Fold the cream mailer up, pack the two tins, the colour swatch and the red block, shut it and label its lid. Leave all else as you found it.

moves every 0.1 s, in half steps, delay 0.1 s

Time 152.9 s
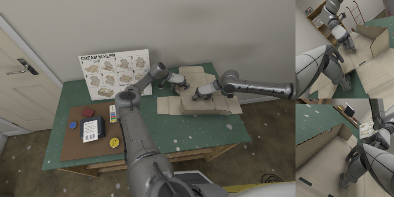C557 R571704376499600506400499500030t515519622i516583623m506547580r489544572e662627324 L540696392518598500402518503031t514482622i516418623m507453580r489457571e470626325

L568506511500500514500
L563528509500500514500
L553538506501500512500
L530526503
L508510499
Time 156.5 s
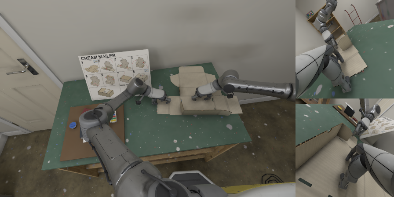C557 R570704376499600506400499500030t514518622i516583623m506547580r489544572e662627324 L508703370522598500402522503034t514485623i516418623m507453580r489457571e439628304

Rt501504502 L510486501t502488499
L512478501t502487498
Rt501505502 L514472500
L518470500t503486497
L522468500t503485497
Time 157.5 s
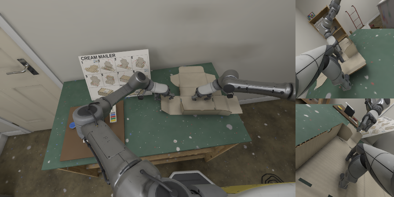C557 R570704376500600506400500500030t514519622i516583623m506547580r489544572e662627324 L514689370522598500402522503026t515477620i516418623m507453580r489457571e437620306

L526492497
Lt501496501
Lt500500502
Lt499504503
Lt499505503
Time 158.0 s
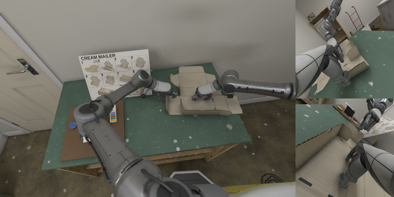C557 R571704376499600506400499500030t514519622i516583623m506547580r489544572e662627324 L517688370522598500403522503020t516471620i516418623m507453580r489457571e437619307

Lt499507503
Lt499506502
Lt499505502
Lt499503502
Lt500502502
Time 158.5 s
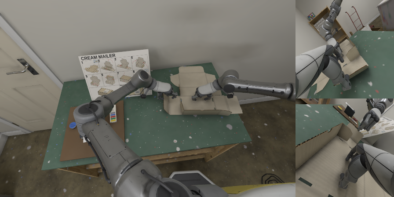C557 R571704376499600506400499500030t514519622i516583623m506547580r489544572e662627324 L517688370522598499402522503030t514481622i516418623m507453580r489457571e437619307

hold
Ri501499502 Lt500498501
hold
Rt501504501 L504504502t501495500
L486506502
L458512503t501494500
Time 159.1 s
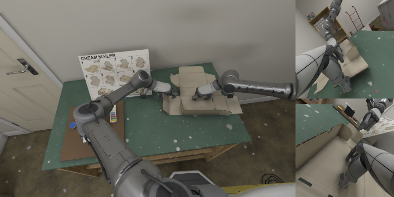C557 R570704376499600506400499500030t514519622i516583623m506547580r489544572e662627324 L516688370522598500402522503033t514484623i516418623m507453580r489457571e437619306

L448526502t501497500
L456542501t500500499
L474556499t500502499
L492562501
L514546498t500501500
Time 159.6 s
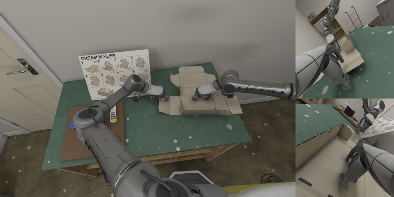C557 R570704376499600506400499500030t514519622i516583623m506547580r489544572e662627324 L506697370523597499403523503029t515480622i516418623m507453580r489457571e436624303

L532518499
L540482498500500500500
L542452499500500498500
L542438499502500496500
L544438499502500496500
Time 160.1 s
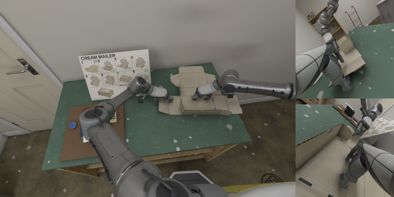C557 R570704376499600506400499500030t514519622i516583623m506547580r489544572e662627324 L513698370523597499403523503030t514481622i516418623m507453580r489457571e439626305

Ri501498502 L552446498500500496500
L562456497
L570464498
L572468498t500498500
Ri501499502 L572470498
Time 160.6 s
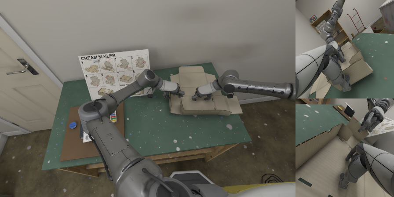C557 R570704376499600506400499500030t514519622i516583623m506547580r489544572e662627324 L530684369526597499403526503032t514483622i516418623m507453580r489457571e442619311

L572474498t501497500
L518480498t501497500
L445484496t501497500
L399486493
L389486494500500500500t500498500
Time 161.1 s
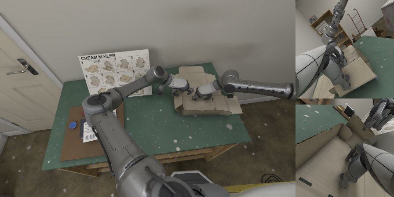C557 R571704376499600506400499500030t515519622i516583623m506547580r489544572e662627325 L535678369525597500403525503030t514481622i516418623m507453580r489457571e442616312

L393482496
L395480497498500504500t500501500
L395478497
L395478497498500504500
L425484498
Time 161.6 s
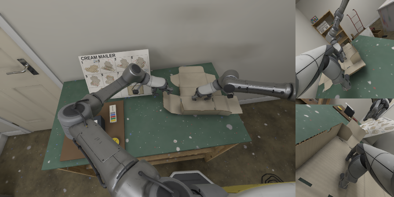C557 R570704376499600506400499500030t514519622i516583623m506547580r489544572e662627324 L503672368524597500403524503030t515481622i516418623m507453580r489457571e427609299

L470494499
hold
Rt501504500
hold
L500498500
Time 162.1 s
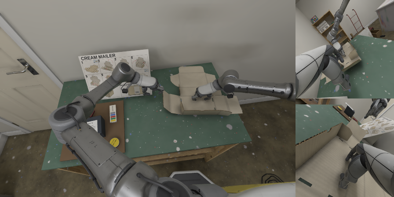C557 R570704376499600506400499500030t514519622i516583623m506547580r489544572e662627324 L496671368523597499403523503030t515481622i516418623m507453580r489457571e426608298

Ri501499502
L502496500
Ri501500502
hold
hold
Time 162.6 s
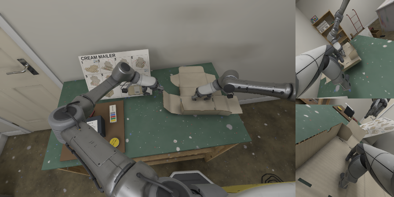C557 R570704376499600506400499500029t515520621i516582623m506547580r489544572e662627324 L496671368523597499403523503030t515481622i516418623m507453580r489457571e426608298

Rt501503501 L539502470501500490500
L578504437500500480500
Rt501503502 L590504424500500478500
L590504426499500476500
Ri501500503 L595506433499500474500
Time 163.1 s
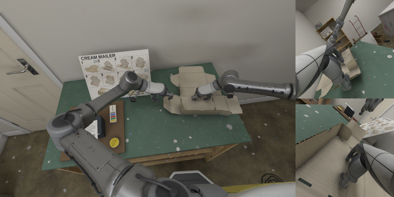C557 R570704376499600506400499500029t515520622i516582623m506547580r489544572e662627324 L514671353537593499407537503030t515481622i516418623m507453580r489457571e423614292

L600508441499500474500
Rt500502502 L606512454499500476500
Ri501501502 L611518466500500478500
L614522475500500478500
Rt500501501 L609530484500500478500
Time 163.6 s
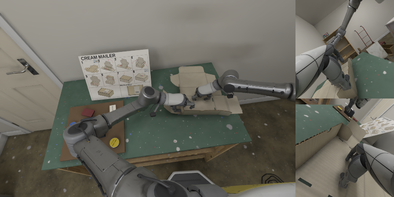C557 R570704376499600506400499500028t515520622i516582623m506547580r489544572e662627324 L544675341556583498417556503030t515481622i516418623m507453580r489457571e431633292

L592556496500500484500
L569574505501500492500
Rt500500501 L538552518500498496500
Rt500500502 L513518531
Rt500499502 L500502536
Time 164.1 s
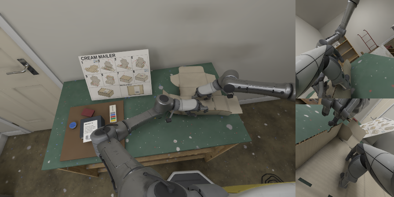C557 R570704376499600506400499500028t515520622i516583623m506547580r489544572e662627324 L560687344563578498422563502030t515481622i516418623m507453580r489457571e445648295

L500500534
L500500522
hold
Rt500498502
hold
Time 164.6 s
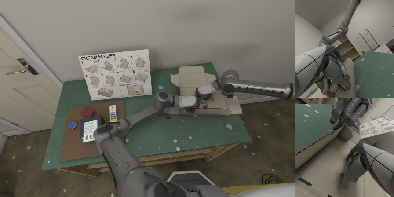C557 R570704376499600506400499500029t515520622i516582623m506547580r489544572e661627325 L559687348563578498422563500030t515481622i516418623m507453580r489457571e447647297

hold
hold
Rt500498502i501502503
Rt499497502
Lt500501500
hold
hold
hold
Rt499496501i500503502
hold
hold
hold
Rt499496502i500504502
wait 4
Rt499495502i500504502
hold
hold
Ri500505503
L500500502
Rt499494502 L500500496502506500500
L497500488
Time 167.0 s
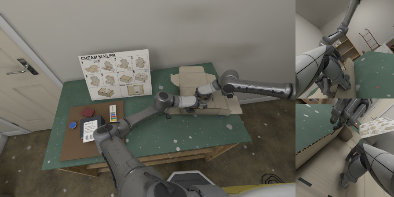C557 R570704376499600506400499500029t515520622i516582623m506547580r489544572e661627325 L559687348563578499422563501030t514481622i516418623m507453580r489457571e446647297

L496500480
L496498480
L499498490
hold
Rt499494502i500506503 Lt500499500
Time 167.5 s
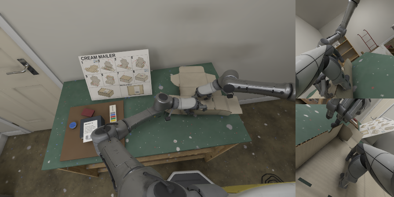C557 R570704376499600506400499500029t515520622i516582623m506547580r489544572e662627324 L559687345563578498422563503031t514482622i516418623m507453580r489457571e445647295

hold
hold
Rt499493502
L502500498
hold
Ri500507503
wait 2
L480458498500500502500
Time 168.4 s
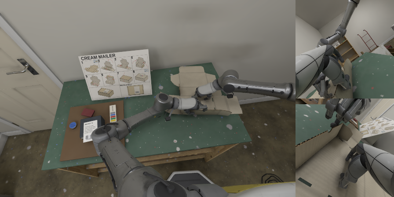C557 R570704376499600506400499500029t515520622i516582623m506547580r489544572e662627324 L559687345563578498422563503030t515481622i516418623m507453580r489457571e445647295

L455420497501500506500
L431426510500500520500
Rt498492503 L414450527501500530500
Ri500508503 L408466540500502534500
L407476548500502534500
